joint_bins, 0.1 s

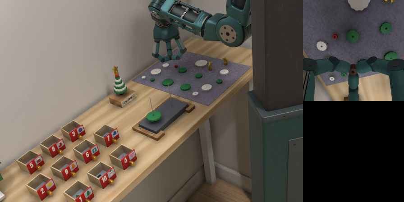R joints -43 11 94 -30 -78 -131, 418 238 921, 1 0 -100, -99 12 -1, 11, tips 0 -15 136, 12 7 135, -11 6 136. Torso joints 813. Base. Camera -827 353 1592, 83 -1 -55, -13 -98 -17

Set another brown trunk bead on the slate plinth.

118 119 143 129 124 122 0 128 128 128 128 128 128 128 128 128 128 128 128 128
